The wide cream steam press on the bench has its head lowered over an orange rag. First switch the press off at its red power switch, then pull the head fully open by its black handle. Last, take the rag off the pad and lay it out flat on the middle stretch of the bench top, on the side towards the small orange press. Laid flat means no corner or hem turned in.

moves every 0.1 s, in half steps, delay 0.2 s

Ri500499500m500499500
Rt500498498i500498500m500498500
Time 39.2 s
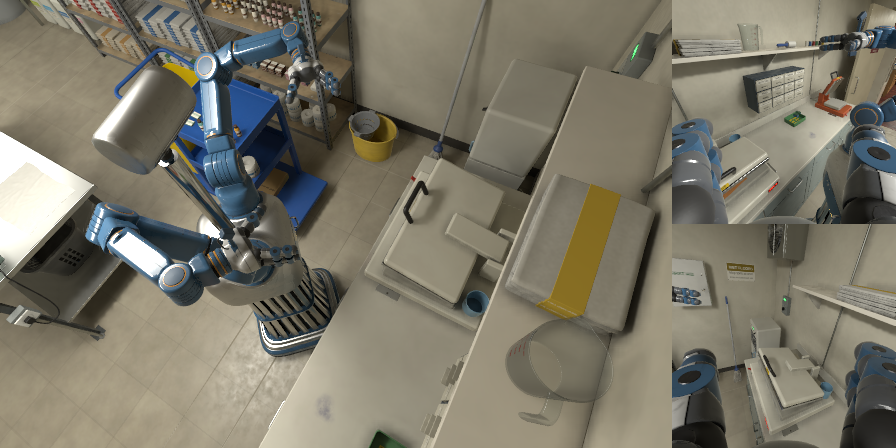C563 R452680337582511557558496418115t500428616i515570617m485570617e346690350 L468694457527513405404495472114t500572616i515429617m485429617e379708504

Rt500513505i500484505m500484505
Rt500523507i500484505m500484505
Rt500523506i500493503m500493503
Rt500521504i500484503m500484503
Rt500516501i500484502m500484502
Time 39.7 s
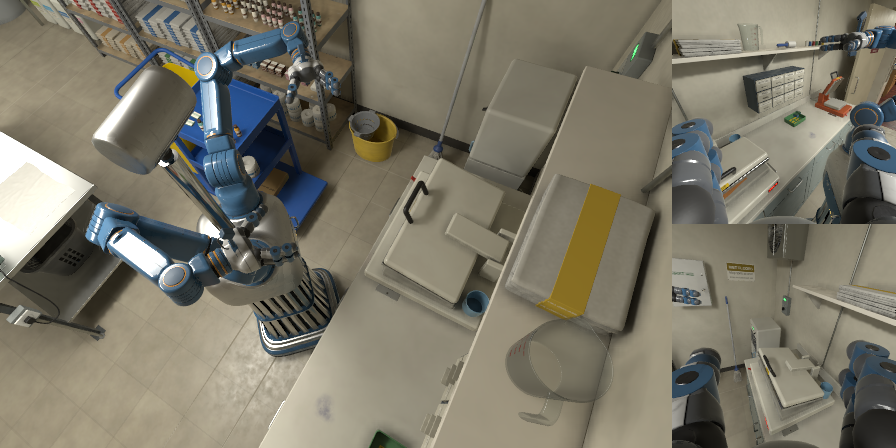C563 R452680337582511557558496418096t500440620i515559621m485559621e346690350 L468693457527513405404495472114t500572616i515429617m485429617e379708504

Rt500513499i500484501m500484501
Rt500510498i500484500m500484500
Rt500508498i500484499m500484499
Rt500508497i500484498m500484498
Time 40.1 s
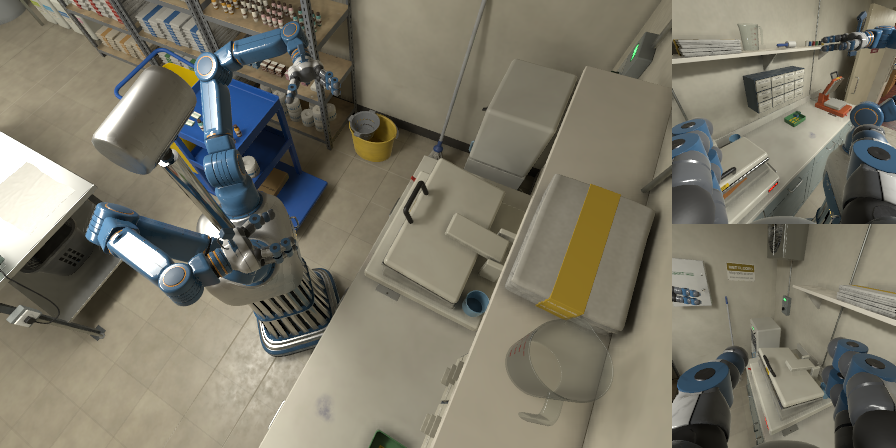C563 R452680337582511557558496418059t500461622i515543623m485543623e346690350 L468693457527513405404495472114t500572616i515429617m485429617e379708504

Rt500508497i500484497m500484497
Rt500507496i500485496m500485496
Rt500506497i500485495m500485495 Li500501500m500501500
R507504502497498503500i500486494m500486494 L503504501501496504500t500495500i500506500m500506500
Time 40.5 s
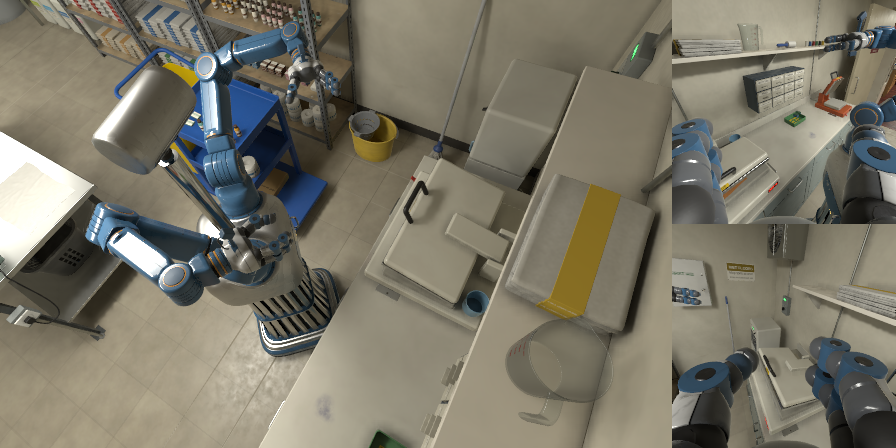C563 R452680337582511557558496418034t500469618i515526621m485526621e346690350 L468693457527513405404495472114t500572616i515429617m485429617e379708504

R522512507493492511500i500486493m500486493 L509508501503490509500t500488500i500512500m500512500
R536518510489488517500t500501499i500487493m500487493 L515514501505482513500t500488500i500512500m500512500
R549524512485484523500i500489494m500489494 L521518499507476519500t500489499i500511499m500511499
R554530514484482525500i500490494m500490494 L522522501508474521500t500490499i500511499m500511499
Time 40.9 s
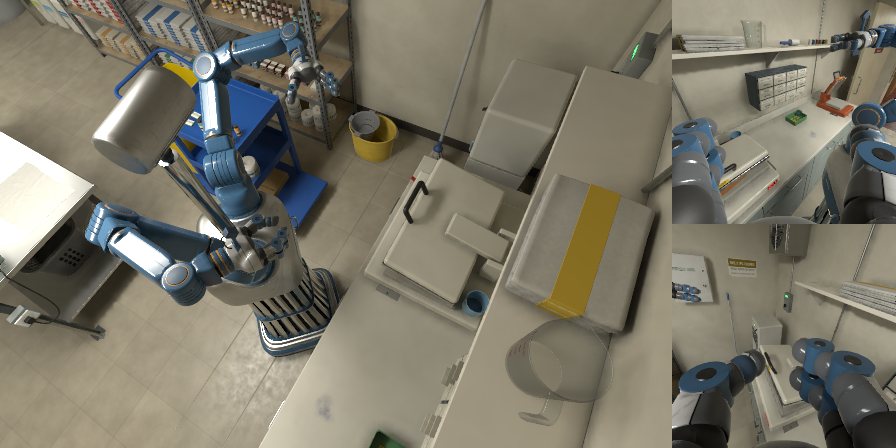C563 R455681338578517560561496421017t500473617i515512615m485512615e350685347 L469695457532516406406491467105t500565617i515437618m485437618e377706503

R555532516484482525500i500490494m500490494 L522522502510474522500t500489500i500511500m500511500
R554532518481482524500i500491494m500491494 L522524502510472522500t500488500i500511500m500511500
R554532518479482525500i500491494m500491494 L524526502508472523500t500497500i500503500m500503500
R556534520479482525500i500491493m500491493 L524526502508472523500t500491500i500508500m500508500
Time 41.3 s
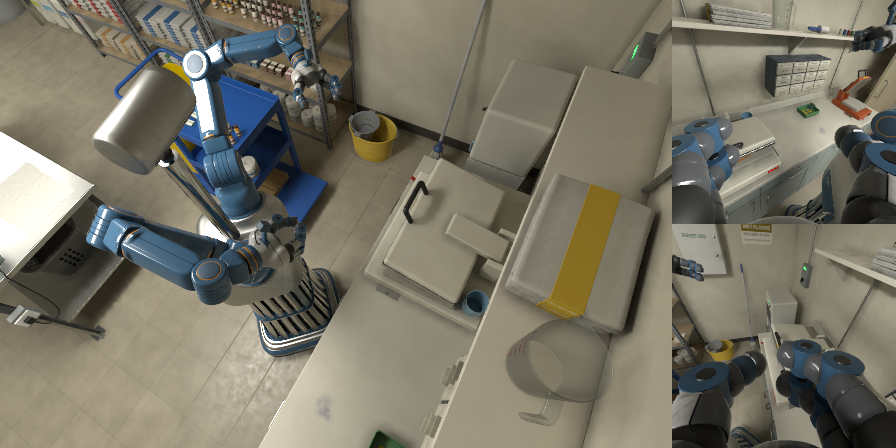C563 R467688342565539566571499430006t500473616i515501609m485501609e365674339 L474700457546527415417480448081t500553616i515449617m485449617e372696496

R557536522480482522500i500492493m500492493 L525526504510472522500t500497500i500504500m500504500
R558538523479482523500i500492492m500492492 L527528503510472520500t500495500i500504500m500504500
R557538526476484522500i500492492m500492492 L527530503508472521500t500488498i500510499m500510499
R556540530475486520500i500493492m500493492 L525530504508472521500t500499500i500501500m500501500
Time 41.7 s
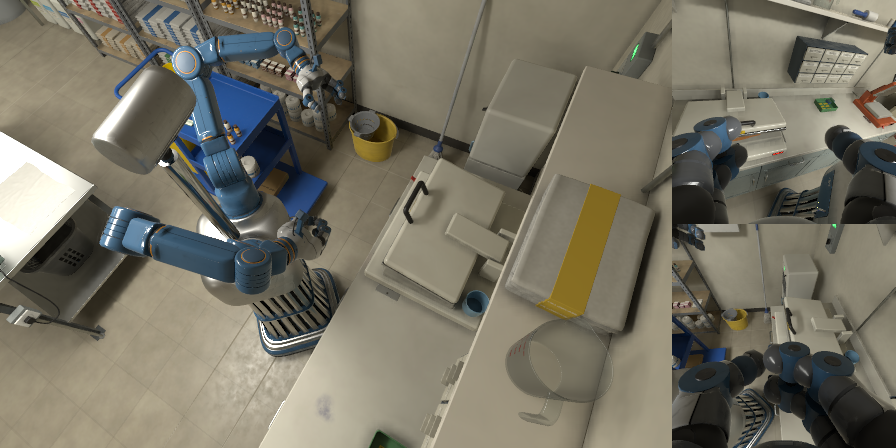C563 R479696346547559566581502441000t500473616i515492602m485492602e383666333 L479705458557541429434471431067t500546616i515456617m485456617e371686488

R555542533475486518500i500493492m500493492 L525532505508472521500i500499500m500499500
R556544535472486517500i500493491m500493491 L527534505508472523500
R554548537469488514500 L527536505508472523500
R552550543467488510500 L527538505508470521500
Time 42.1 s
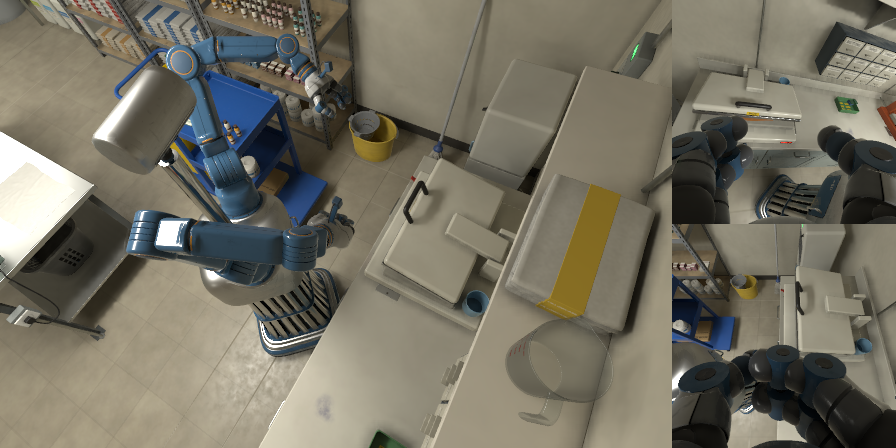C563 R493706354527579555587504451000t500473616i515484593m485484593e401663327 L486713459563556446458466416063t500544616i515458617m485458617e375677477

R548550548466490506500 L526540507508470521500
R542552551464494501500 L527542509505470519500
R538552552464494494500 L529544510505470519500
R537552554466496489500 L529550510505470519500
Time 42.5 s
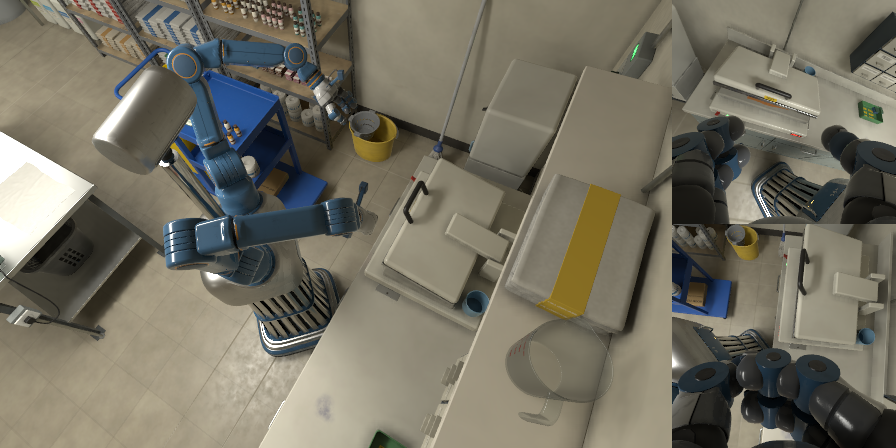C563 R504717365519592534590497457000t500473616i515481588m485481588e420665322 L492722460563568463484465408065t500545616i515457617m485457617e383669465

R535552555467498485500 L533554513504470518500e577476410
R529554555468498482500 L534562517502468516500e587490419
R525554557469498479500 L538572522499468515500
R523554557470500477500 L542582527497468514500
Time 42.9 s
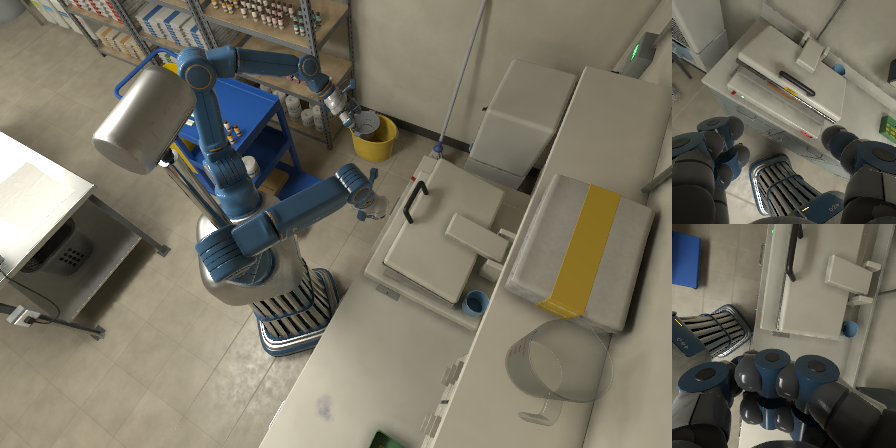C563 R512729377528595511590478463000t500473616i515480588m485480588e438670321 L499734463560578479511467406065t500545616i515457617m485457617e400664447

R522554558473500474500 L543588529494470513500
R521556556474500471500e564526547 L543590531493472509500
R518556553476500470500 L543590529491474505500
R517556551478500470500 L543588529491476503500
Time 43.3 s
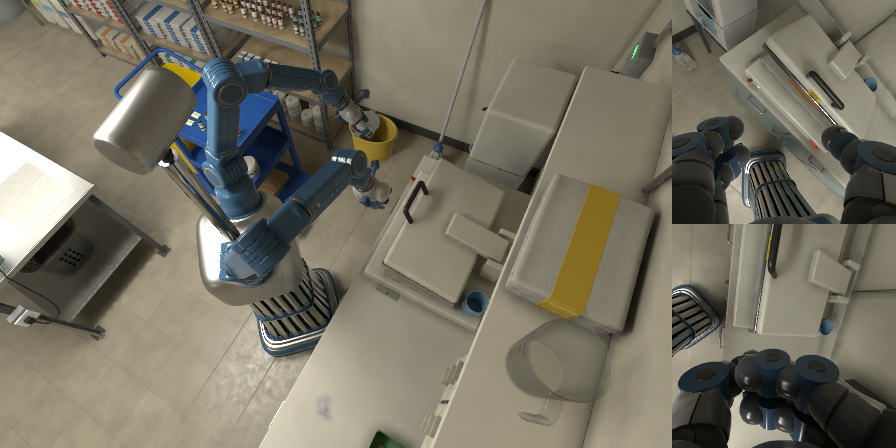C563 R516739388543590494585457469000t500473616i515480588m485480588e453675329 L507751469555582488532466412065t500545616i515457617m485457617e422670440

R514556550480500469500 L542586532488478502500
R514558548481500466500 L542588532489480500500
R513558546481500466500 L541588530489482498500e566560529
R510556543483498466500 L541588530490482495500
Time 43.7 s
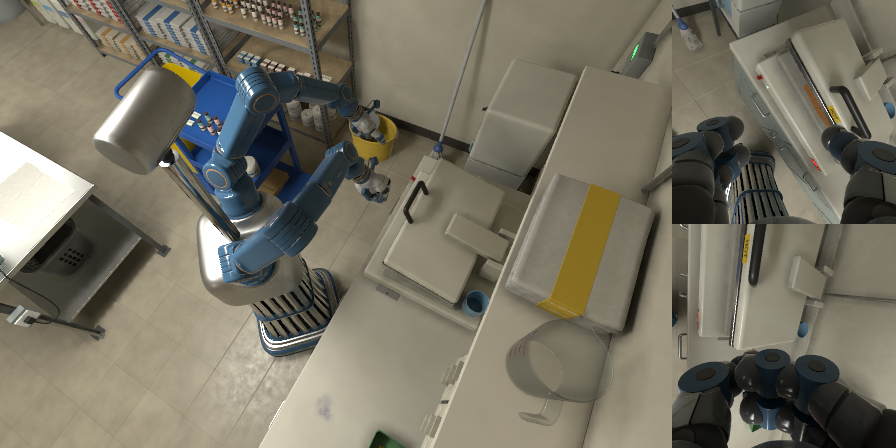C563 R520752400562576481573435477000t500473616i515480588m485480588e465682345 L517771476554583491549460422065t500545616i515457617m485457617e438681445

R510554539487496464500 L541588530490482495500
R508556538489496466500 L539588530489480493500
R506554538491496465500e528560575 L538588528489480493500
R504552535491494463500 L538588528488482492500
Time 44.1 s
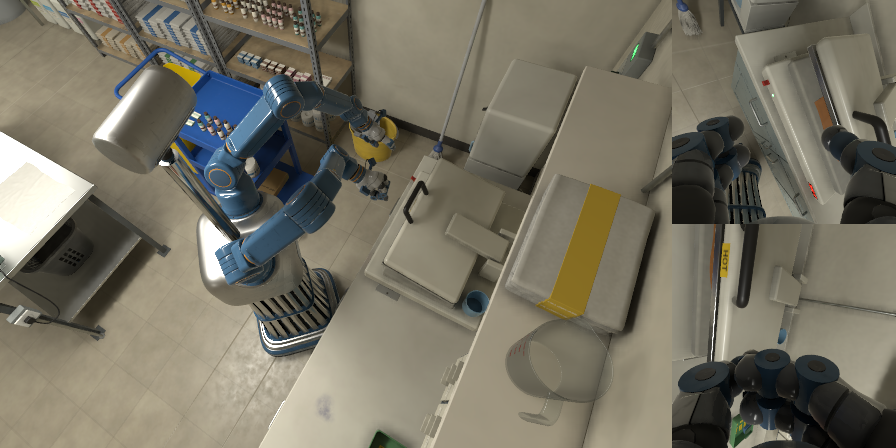C563 R523765410580555475553416487000t500473616i515480588m485480588e472692362 L525792483557582492558453434065t500545616i515457617m485457617e451697453

R505554530493492464500 L538588527490482489500e533586537
R504552528495492463500 L536588527491480488500e529590532
R503550526495492463500 L535590525491480488500e524596531
R506556521495490468500 L536590523491482488500e520600525
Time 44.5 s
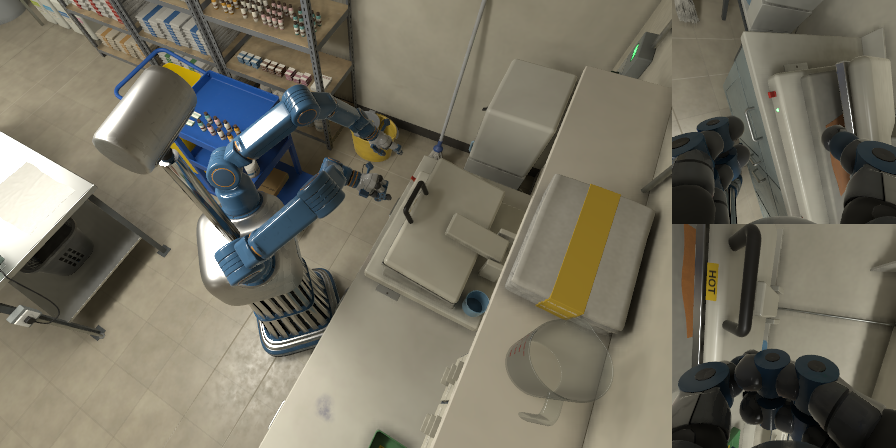C563 R524777418593530477529405493000t500473616i515480588m485480588e476706378 L533813489563578494564444448065t500545616i515457617m485457617e458716461

R510562515496492472500 L536592517491486488500e514606516
R513560506497494480500 L534590506495488491500
R515548494 L535584496497492492500
R512528491501500497500 L531566491
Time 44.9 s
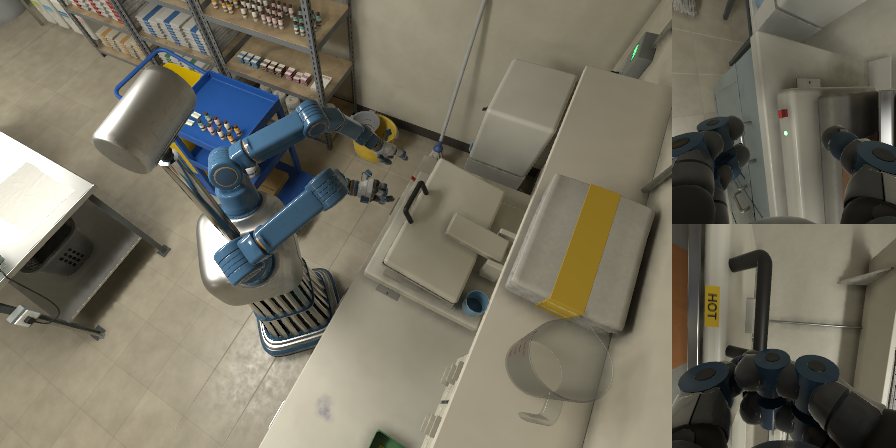C563 R526790422598507482507400497000t500473616i515480588m485480588e477723389 L540835494568573497566437460065t500545616i515457617m485457617e462739465

R502512495 L522546490
L514524493
hold
hold
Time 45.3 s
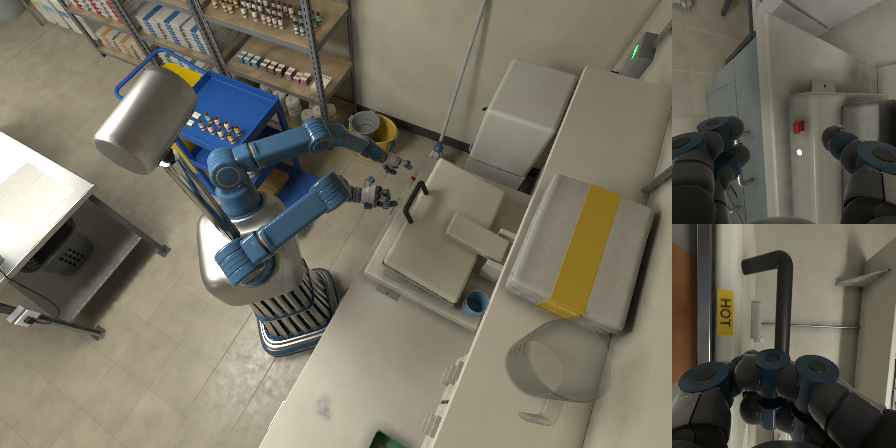C563 R528795421598505483504400497000t500473616i515480588m485480588e478727390 L545849492570572498566435462065t500545616i515457617m485457617e462755465

L502496499
hold
L501502497
L506518493
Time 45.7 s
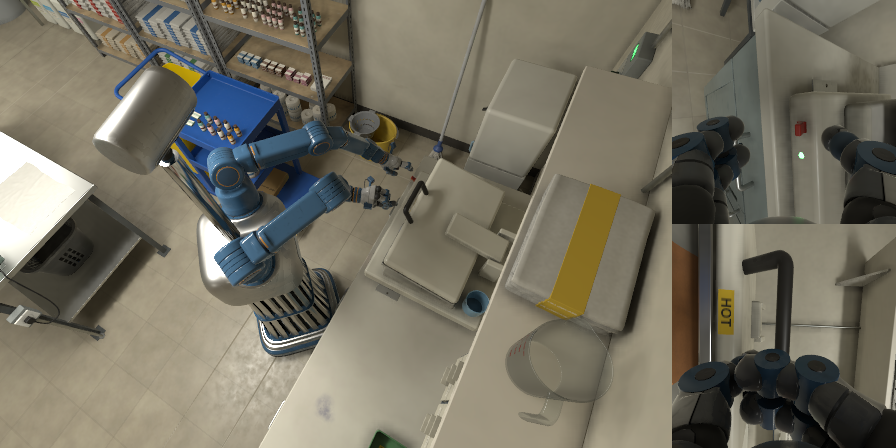C563 R528795421598505483505400497000t500473616i515480588m485480588e478726390 L546849492570571499566435462065t500545616i515457617m485457617e462755464

L512534491
L514542491
L510540492
L504536494
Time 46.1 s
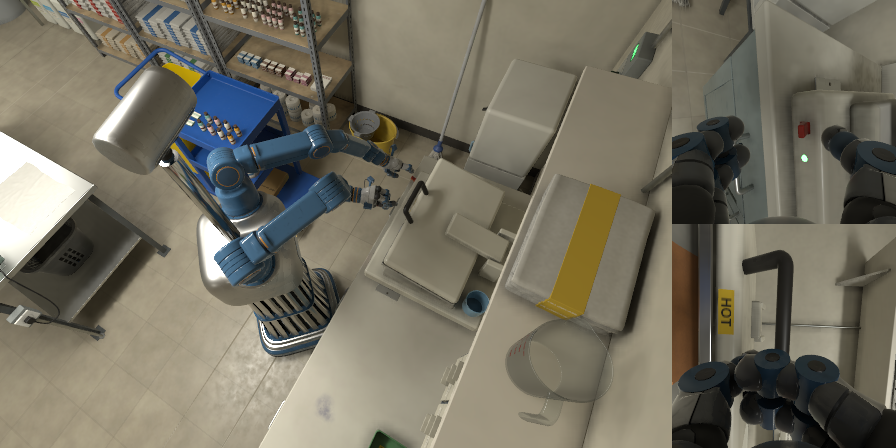C563 R528795421598505483505400497000t500473616i515480588m485480588e478726390 L548854491570571498566435462065t500545616i515457617m485457617e460764463

L502530499
L502526499
L498520501
L495492504
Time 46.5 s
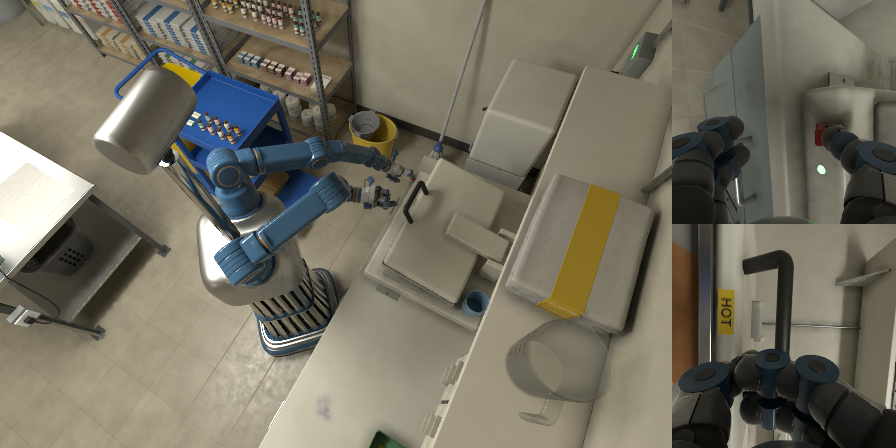C563 R528795421598505483505400497000t500473616i515480588m485480588e478726390 L549862490570571498565435462066t500545616i515457617m485457617e457777461

L491462505
L487442499499502503500
R501500497 L482438492497504510500
R516500496 L484442480494510517500
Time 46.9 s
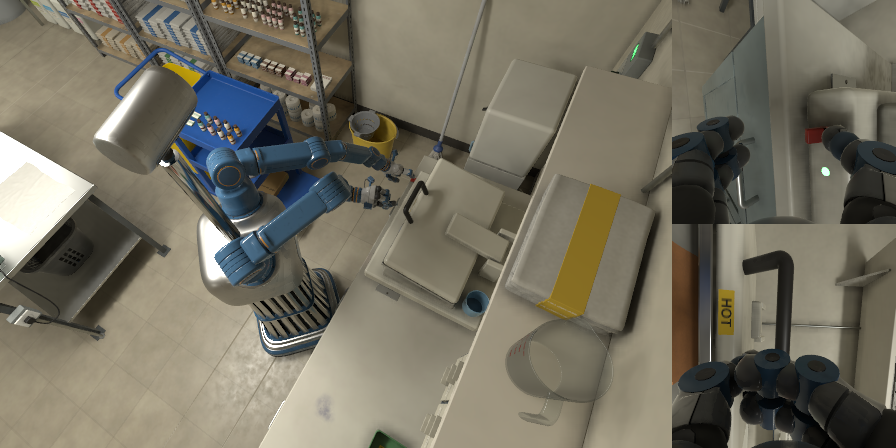C563 R528795421598505483505400497000t500473616i515480588m485480588e478726390 L548858491570571498566435462066t500545616i515457617m485457617e460765464

R530502493 L487450471492514524500
R535502491 L489456466491514527500
R535504491 L491456465491514527500
R535502491 L488460468491514527500
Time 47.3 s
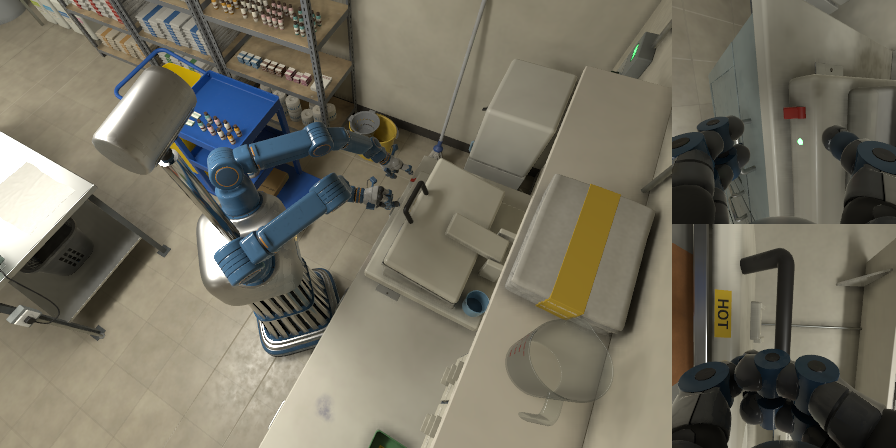C563 R533795420598505482505400497000t500473616i515480588m485480588e479727388 L545845485558581488572443460066t500545616i515457617m485457617e464751459

R533502490 L490464474492512524500
R531502491 L492474479494510517500
R526502495 L494482485496506512500
R514500497 L497490492
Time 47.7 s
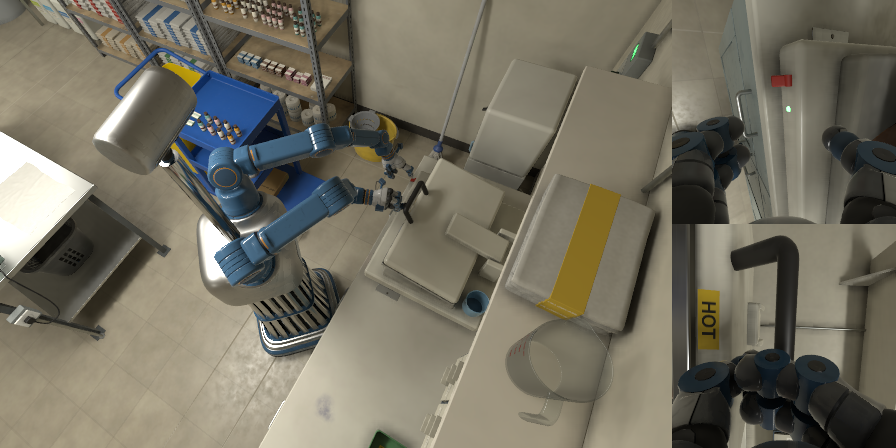C563 R540796418598505482505400497000t500473616i515480588m485480588e480729386 L543838479544588479576452457066t500545616i515457617m485457617e466748455

Rm500502503
Rm500504506
Rm500505509
R505494496m500507512
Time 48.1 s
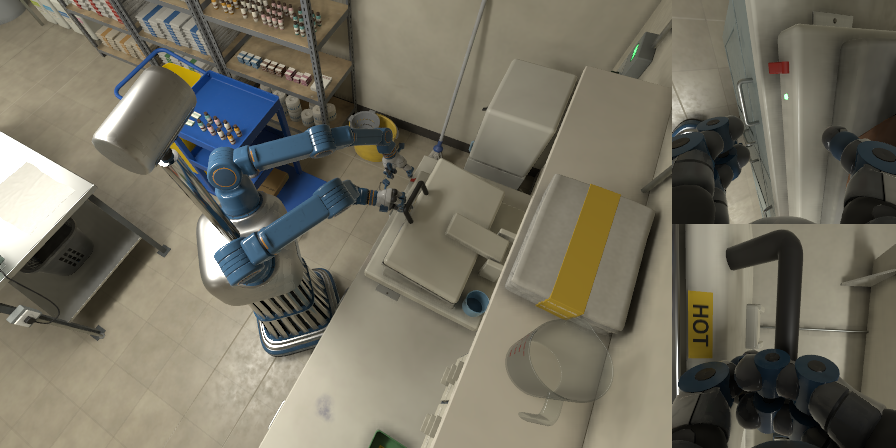C563 R542796418598505483505400497000t500473616i515480588m485479585e480729386 L543837478540589478577454456066t500545616i515457617m485457617e466748454

R511478494m499508513
R517462494m499508514
R522454490499500498500m498508514
R526452488t500503499
R527454488t500513497m497508514
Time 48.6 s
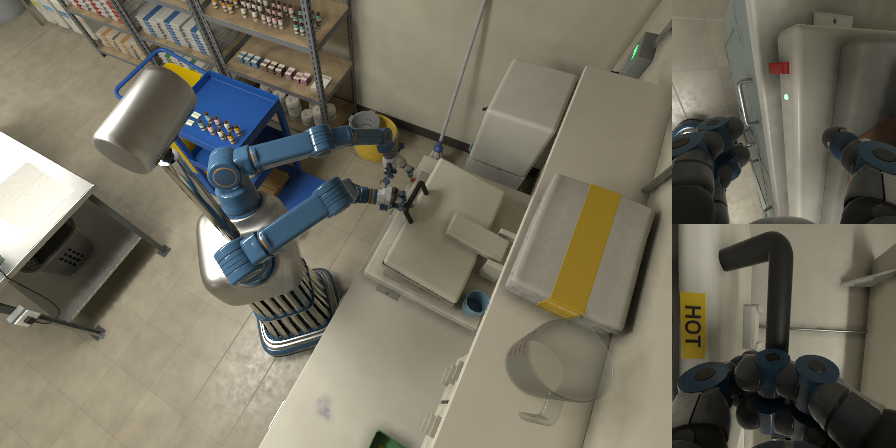C563 R543792418598507483506400497000t500465618i515480588m485479586e480725385 L543837478540589477577454456066t500545616i515457617m485457617e466748455

R525454487t500520494m496508513
R523454487m496507513
R525450487
R525448487t500524494
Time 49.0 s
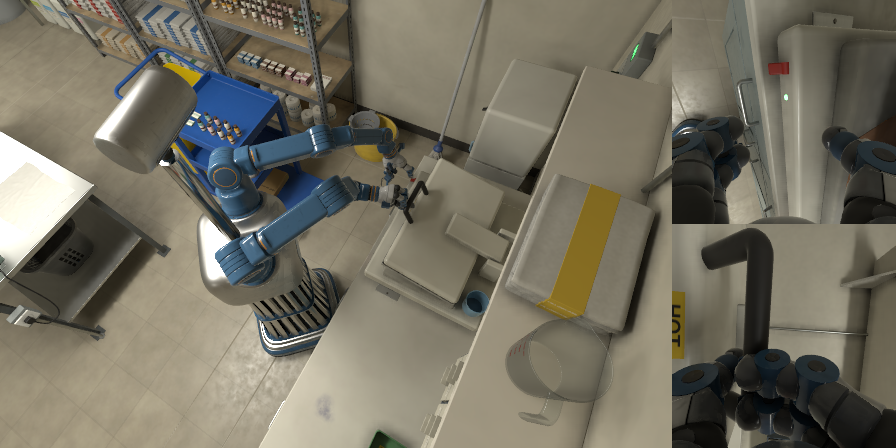C563 R544790418598509483509400498001t500456618i515480588m484479584e480721383 L543837479540589477577454456066t500545616i515457617m485457617e466748455

R527446486
R528444483502500489500
R532440482
R534436481
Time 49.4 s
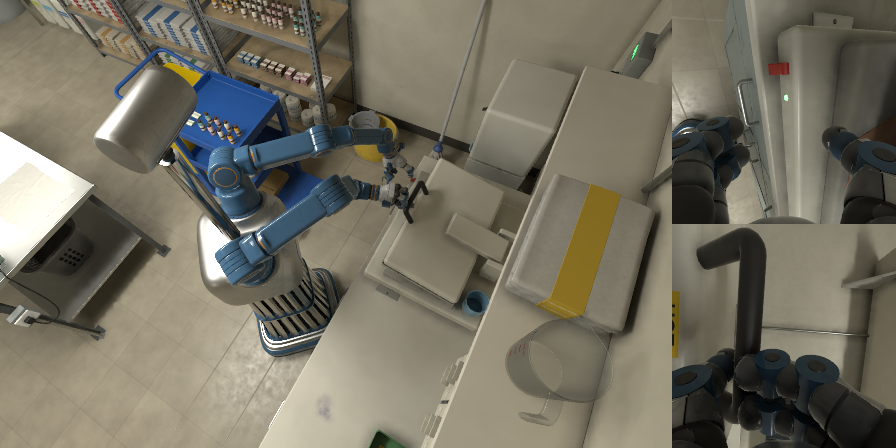C563 R544788418598510483510401498008t500450617i515480588m482480586e480719382 L543837478540589477577454456066t500545616i515457617m485457617e466748455

R533436479500500489500
R535436479
R537434478501500487500
R538432477501500487500
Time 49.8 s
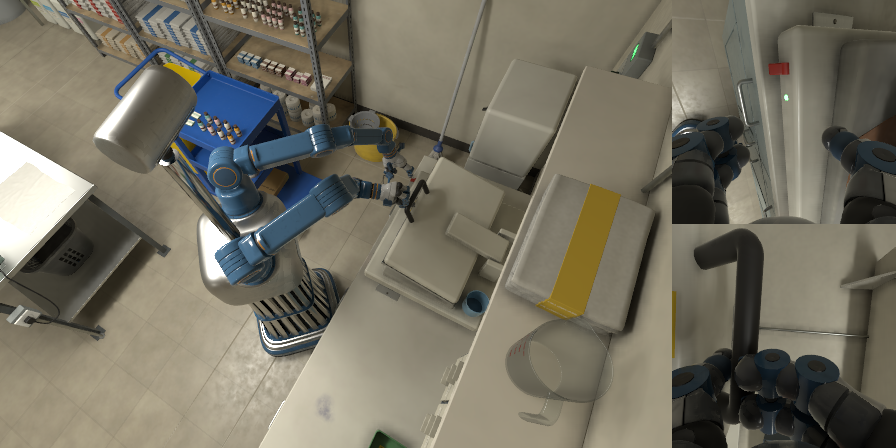C563 R546784417598512485512401497009t500449617i515480588m482480586e480716380 L543837479540589477577454456066t500545616i515457617m485457617e466748455

R542430474
R543430473501500487500
R545430473501500487500
R549428471500500487500
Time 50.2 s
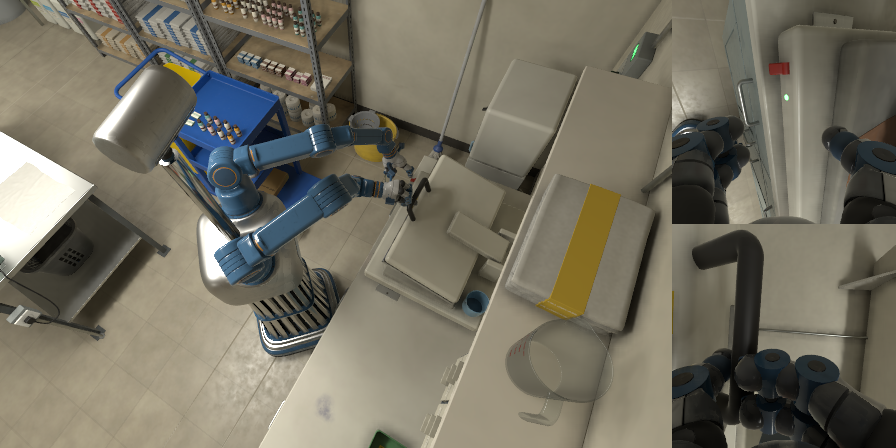C563 R547779416598513486512401496009t500449617i515480588m482480586e479711377 L543837479540589477577454456066t500545616i515457617m485457617e466748455

R550426469500500487500
R554426467501500487500
R556426467501500487500
R559424463
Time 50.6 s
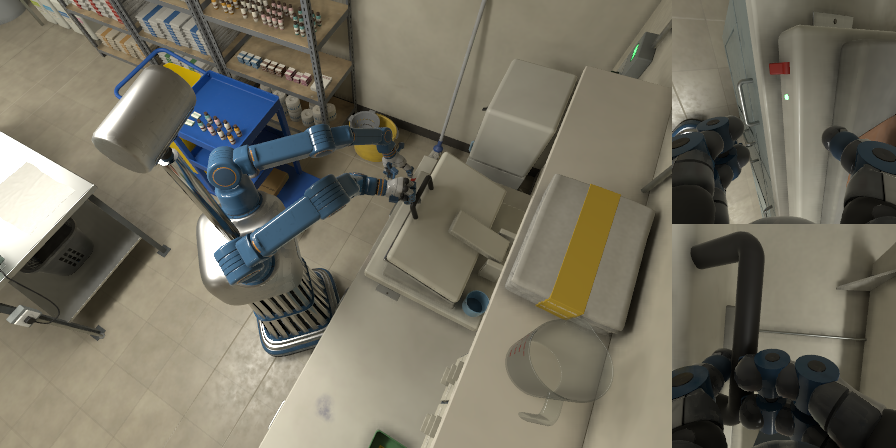C563 R551772415598515488515401496009t500448617i515480588m482480586e478706373 L543837479540589477577454456066t500545616i515457617m485457617e466748455

R560424461501500485500
R562426460501500487500
R566426459501500487500
R569426455501500485500
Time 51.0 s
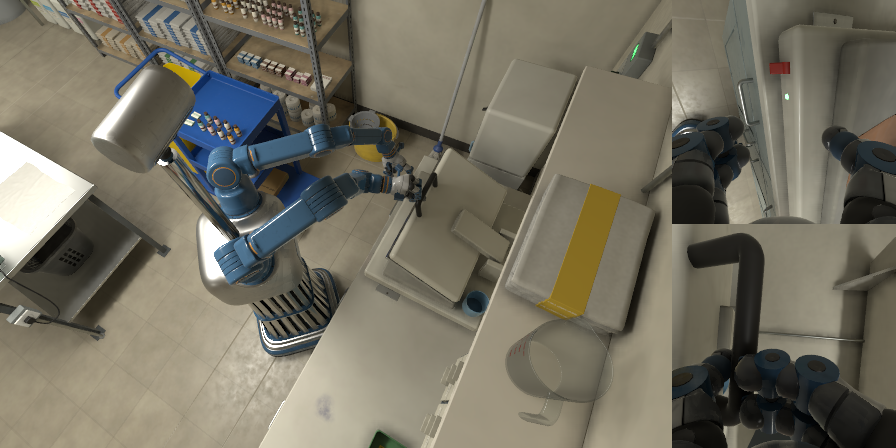C563 R555765412598517489517402495010t500448617i515480588m482481587e477701368 L542837479540589477577454456066t500545616i515457617m485457617e466748455

R570426453501500485500
R572428452501500485500m504500502
R574430451501500485500m506500503
R575432449501500485500m506499502
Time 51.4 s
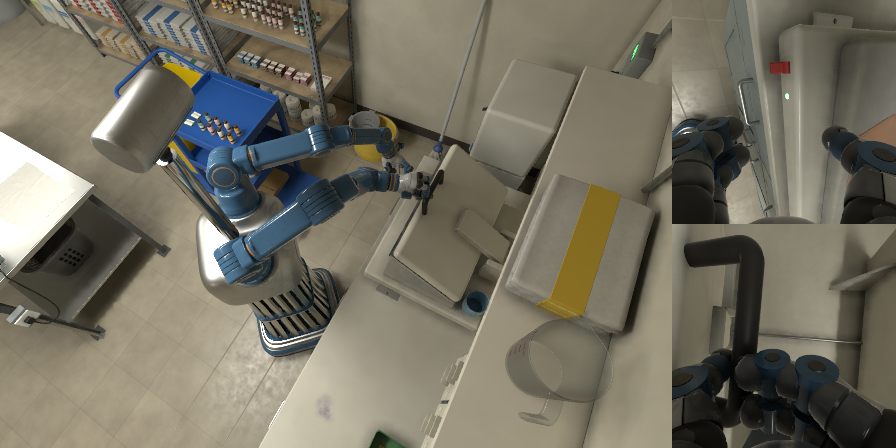C563 R560757409598519492519402494010t500448617i515480588m482481586e476697363 L542837479540589477577454456066t500545616i515457617m485457617e466748455

R573434450501502485500m506500503
R570434448501502485500m503502506
R570434448501500487500m499504511
R568432447
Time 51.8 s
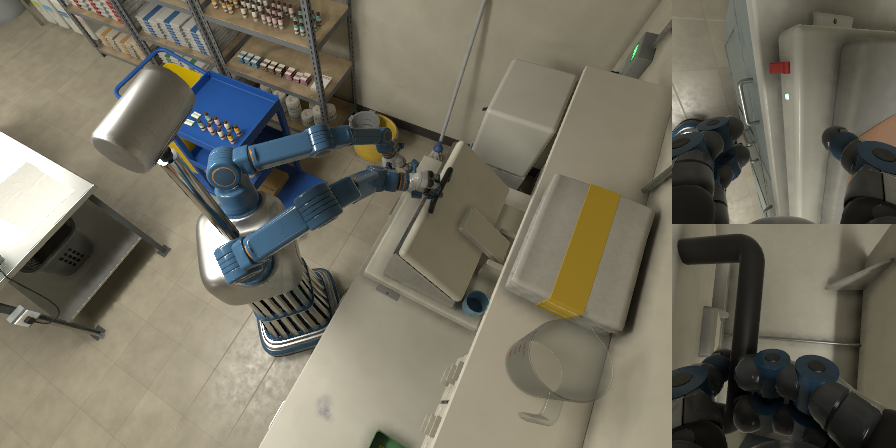C563 R568750405598520494520402493009t500448617i515480588m489478579e475695359 L542837479540589477577454456066t500545616i515457617m485457617e466748455

R567434445501502487500
R567436445501500487500
R568438443501500487500m496504511
R570440442502500489500m495506514
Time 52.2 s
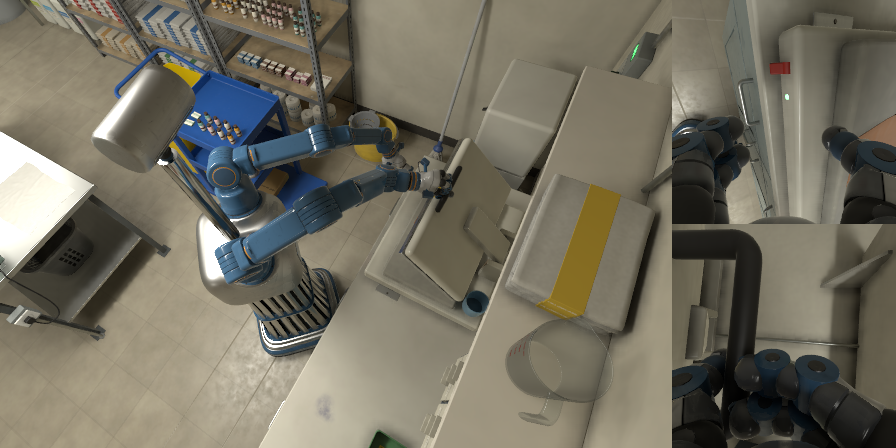C563 R575744401598522496521403492009t500448617i515480588m489478578e475694355 L542837479540589477577454456066t500545616i515457617m485457617e466748455

R571442439502500489500
R569444438
R569446438501500487500m495505513
R571448438502500489500m495505513
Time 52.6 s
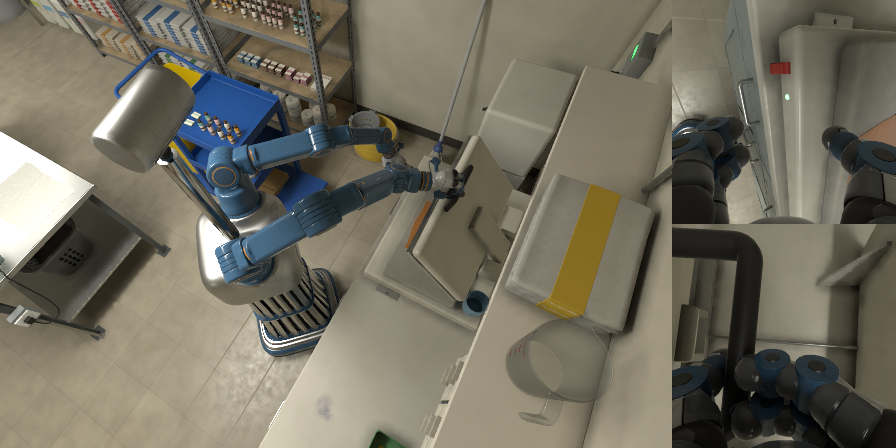C563 R581739398597523497522403491009t500448617i515480588m487480578e475694353 L542837479540589477577454456066t500545616i515457617m485457617e466748455

R570450436502500489500
R569452434502498489500
R567454435m498499505
R567456435501500491500i500501501m497499504
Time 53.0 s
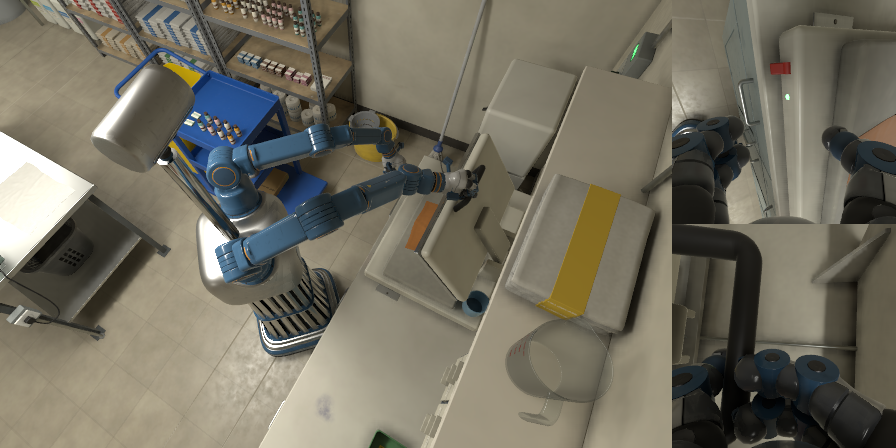C563 R589734394597524499523403489010t500448617i515480588m486481577e477696352 L542837479540589477577454456066t500545616i515457617m485457617e466748455

R569458432501500491500i500501502
R569458432500500489500i499502504m496499505
R569462432500500489500i498502505m495500506
R563466434500500489500i498503507m495501507
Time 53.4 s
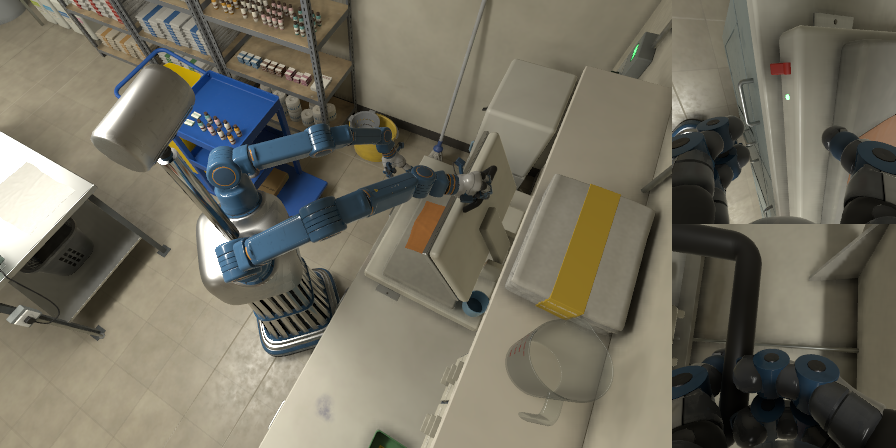C563 R597731389597525501525404488009t500449617i516480586m485481575e479699352 L542837479540589477577454456066t500545616i515457617m485457617e466748455

R559468435501500491500
R556472439
R552474440i499500503m504500507
R546478445498500490500
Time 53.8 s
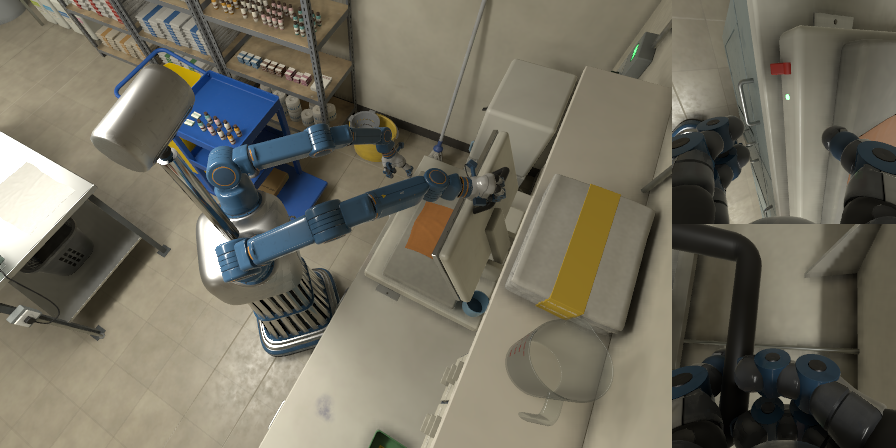C563 R603728385596526503527404487010t500449617i516481587m482481574e482704352 L542837479540589477577454456066t500545616i515457617m485457617e466748455

R543480448i498499503
R537480450i496500504m505501509
Ri495501506m504502511
Ri494504509m503503512
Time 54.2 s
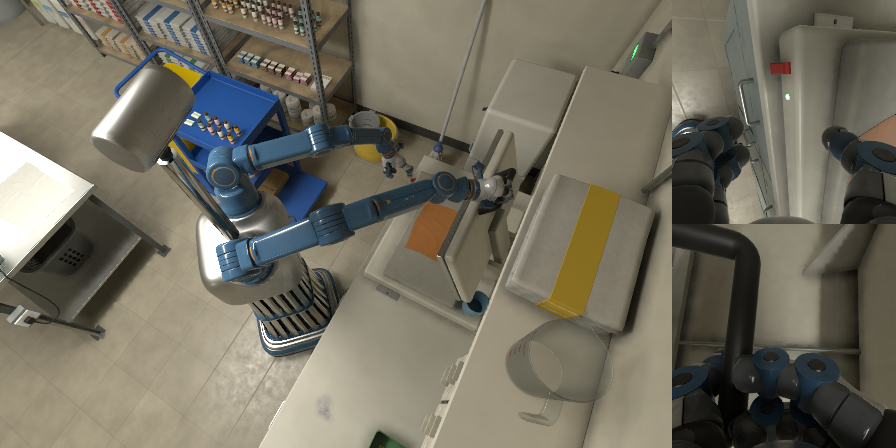C563 R607727383596526504526405487008t500449617i516479584m485481572e483707352 L542837479540589477577454456066t500545616i515457617m485457617e466748455

hold
hold
R527480458
hold
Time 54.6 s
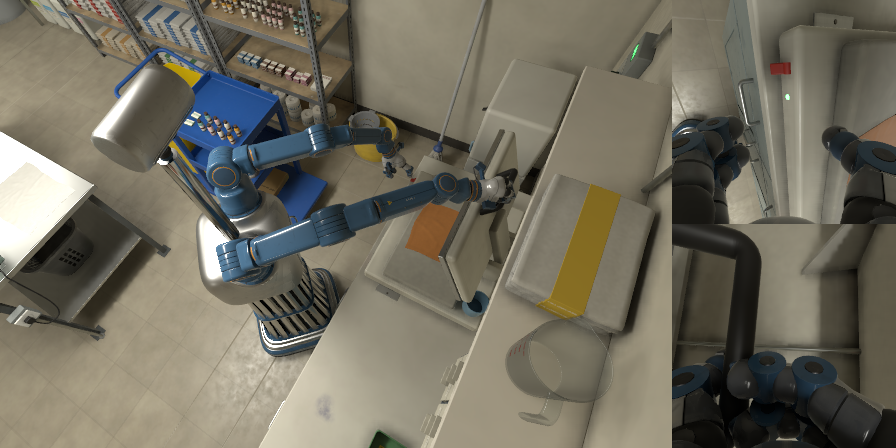C563 R607727383597526504526404487007t500451617i515478583m487483572e484707352 L542837479540589477577454456066t500545616i515457617m485457617e466748455

hold
R507486467t500516498i500519523m498512526
R488490474t500510498i500558535m498552545
R470494483t500507498i501589526m497589536
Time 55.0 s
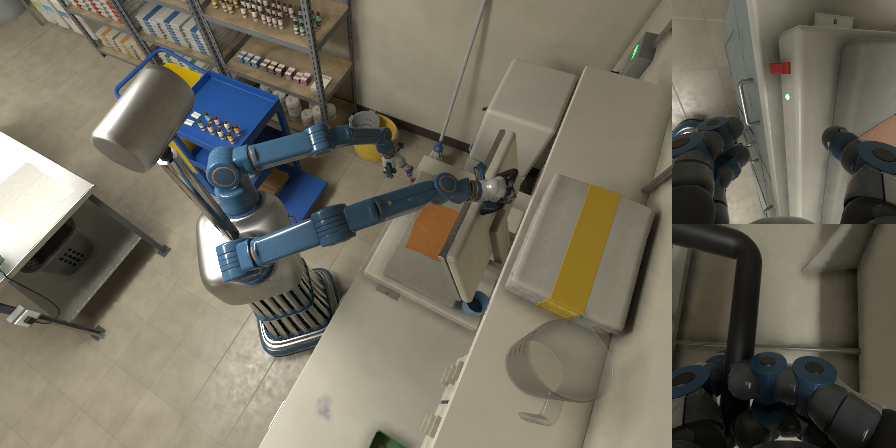C563 R607727383597525504526404487007t500452617i515479583m487483573e483706352 L542837479540589477577454456066t500545616i515457617m485457617e466748455

R456496491t500508498m496588529
R437484502t500506498i500538505m497546508
R422472501500498500500i500506499m499506499
R413462502i500491502m501486501
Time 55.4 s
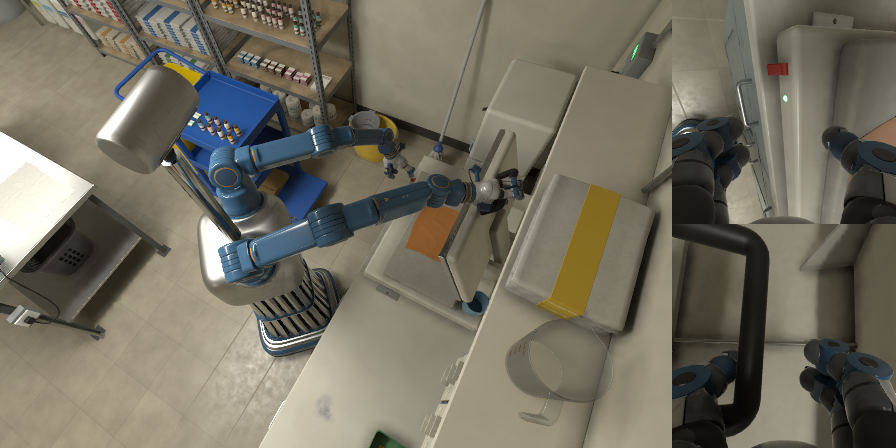C563 R601728382597522502522403487073t500455616i516549617m484552618e478697348 L544837478540589477577454456066t500545616i515457617m485457617e466748455

R414472504500502506500t500499500i500492501
R414492515503508514500t500497501i500495501
R407512526503512520500t500496501m500496500
R402524534504514522500
